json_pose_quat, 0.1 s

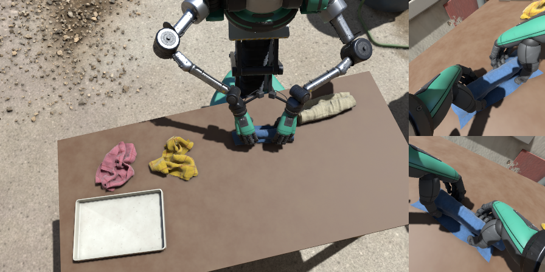R 529 -48 827, -12 28 -95, 98 17 -7, 51, tips 15 14 125, 21 80 126, 4 79 125, -13 80 122, -28 82 110. L 533 44 827, -12 -24 -96, -98 17 8, 51, tips 15 -14 124, 21 -80 125, 4 -80 126, -13 -81 121, -28 -83 110. Base. Camera 1152 -166 2154, -42 -7 -91, 0 100 -7
{"right": {"position": [0.529, -0.048, 0.827], "rotation": [0.136, -0.640, -0.753, -0.068], "gripper": 0.051, "thumb": [0.015, 0.014, 0.125], "index": [0.021, 0.080, 0.126], "middle": [0.004, 0.079, 0.125], "ring": [-0.013, 0.080, 0.122], "little": [-0.028, 0.082, 0.110]}, "left": {"position": [0.533, 0.044, 0.827], "rotation": [0.127, 0.641, -0.755, 0.054], "gripper": 0.051, "thumb": [0.015, -0.014, 0.124], "index": [0.021, -0.080, 0.125], "middle": [0.004, -0.080, 0.126], "ring": [-0.013, -0.081, 0.121], "little": [-0.028, -0.083, 0.110]}, "base": [0.000, 0.000, 0.000]}

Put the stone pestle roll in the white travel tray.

{"right": {"position": [0.531, -0.048, 0.825], "rotation": [0.123, -0.639, -0.755, -0.079], "gripper": 0.043, "thumb": [0.015, 0.018, 0.125], "index": [0.021, 0.075, 0.126], "middle": [0.004, 0.074, 0.125], "ring": [-0.013, 0.075, 0.122], "little": [-0.028, 0.078, 0.110]}, "left": {"position": [0.535, 0.043, 0.826], "rotation": [0.113, 0.640, -0.757, 0.065], "gripper": 0.043, "thumb": [0.015, -0.018, 0.124], "index": [0.021, -0.075, 0.125], "middle": [0.004, -0.075, 0.126], "ring": [-0.013, -0.076, 0.121], "little": [-0.028, -0.079, 0.110]}}
